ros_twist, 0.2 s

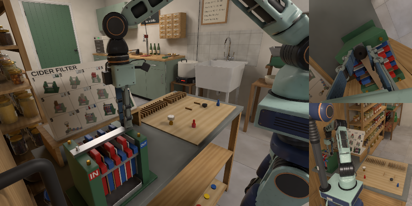R 417 440 231, 0 1 -100, -96 27 0, 34. Base. Camera -2 723 486, 65 -66 -38, -72 -69 -4

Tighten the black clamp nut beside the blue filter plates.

twist: {linear: {x: 0.002, y: 0.001, z: -0.001}, angular: {x: 0.00, y: 0.00, z: -0.03}}
gripper: {position: 0.000}
cmd_vel: {linear: {x: 0.000, y: 0.000}, angular: {z: 0.00}}
